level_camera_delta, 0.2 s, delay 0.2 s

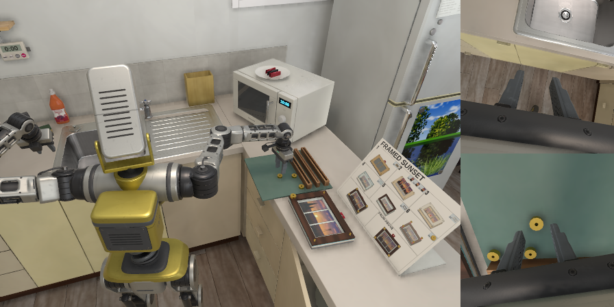R 227 942 1123, 0 100 0, -40 0 92, 40. L -744 722 990, -14 87 47, 96 0 28, 40. Base. Camera 1007, -1 60 80, 100 1 0

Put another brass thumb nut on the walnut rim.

R501532499500500501500 L500500500 B500500500
